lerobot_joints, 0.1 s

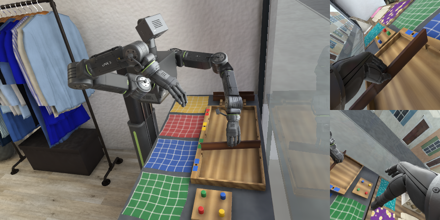R joints 37 128 -15 109 124 -67 7, 361 -440 473, 0 0 -100, 100 0 0, 81, tips 13 -10 103, 18 89 104, 3 90 105, -11 90 102, -24 88 86. L joints 89 -1 -115 70 111 -31 -20, 502 -163 92, -1 1 -100, -16 99 1, 2, tips 14 -33 104, 18 -48 106, 4 -47 105, -10 -45 102, -23 -44 91. Torso joints 741. Base. Camera 692 -1072 844, -43 75 -49, 90 42 -15
{"right_j1.pos": 37.1, "right_j2.pos": 127.7, "right_j3.pos": -14.8, "right_j4.pos": 108.7, "right_j5.pos": 124.0, "right_j6.pos": -67.3, "right_j7.pos": 6.6, "right_grip.pos": 100, "right_thumb_x.pos": 12.5, "right_thumb_y.pos": -10.3, "right_thumb_z.pos": 103.3, "right_index_x.pos": 17.8, "right_index_y.pos": 89.0, "right_index_z.pos": 104.3, "right_middle_x.pos": 3.3, "right_middle_y.pos": 89.6, "right_middle_z.pos": 105.3, "right_ring_x.pos": -10.6, "right_ring_y.pos": 89.9, "right_ring_z.pos": 102.2, "right_little_x.pos": -23.7, "right_little_y.pos": 87.8, "right_little_z.pos": 85.8, "left_j1.pos": 89.1, "left_j2.pos": -1.4, "left_j3.pos": -115.0, "left_j4.pos": 69.6, "left_j5.pos": 111.3, "left_j6.pos": -31.0, "left_j7.pos": -20.1, "left_grip.pos": 2, "left_thumb_x.pos": 13.5, "left_thumb_y.pos": -33.4, "left_thumb_z.pos": 104.4, "left_index_x.pos": 17.6, "left_index_y.pos": -48.4, "left_index_z.pos": 105.5, "left_middle_x.pos": 4.1, "left_middle_y.pos": -47.0, "left_middle_z.pos": 104.8, "left_ring_x.pos": -10.3, "left_ring_y.pos": -45.0, "left_ring_z.pos": 101.7, "left_little_x.pos": -23.1, "left_little_y.pos": -44.0, "left_little_z.pos": 91.0, "t1.pos": 740.6, "forward.pos": 0.0, "left.pos": 0.0, "turn_left.pos": 0.0}

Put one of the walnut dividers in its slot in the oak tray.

{"right_j1.pos": 36.9, "right_j2.pos": 127.8, "right_j3.pos": -14.5, "right_j4.pos": 108.5, "right_j5.pos": 124.1, "right_j6.pos": -67.4, "right_j7.pos": 6.5, "right_grip.pos": 100, "right_thumb_x.pos": 12.5, "right_thumb_y.pos": -10.3, "right_thumb_z.pos": 103.3, "right_index_x.pos": 17.8, "right_index_y.pos": 89.0, "right_index_z.pos": 104.3, "right_middle_x.pos": 3.3, "right_middle_y.pos": 89.6, "right_middle_z.pos": 105.3, "right_ring_x.pos": -10.6, "right_ring_y.pos": 89.9, "right_ring_z.pos": 102.2, "right_little_x.pos": -23.7, "right_little_y.pos": 87.8, "right_little_z.pos": 85.8, "left_j1.pos": 85.3, "left_j2.pos": -4.7, "left_j3.pos": -110.9, "left_j4.pos": 63.6, "left_j5.pos": 107.8, "left_j6.pos": -34.1, "left_j7.pos": -20.4, "left_grip.pos": 0, "left_thumb_x.pos": 12.7, "left_thumb_y.pos": -66.5, "left_thumb_z.pos": 85.4, "left_index_x.pos": 16.0, "left_index_y.pos": -26.2, "left_index_z.pos": 93.9, "left_middle_x.pos": 4.2, "left_middle_y.pos": -36.1, "left_middle_z.pos": 98.9, "left_ring_x.pos": -10.3, "left_ring_y.pos": -41.8, "left_ring_z.pos": 100.7, "left_little_x.pos": -22.4, "left_little_y.pos": -43.7, "left_little_z.pos": 91.0, "t1.pos": 739.4, "forward.pos": 0.0, "left.pos": 0.0, "turn_left.pos": 0.0}
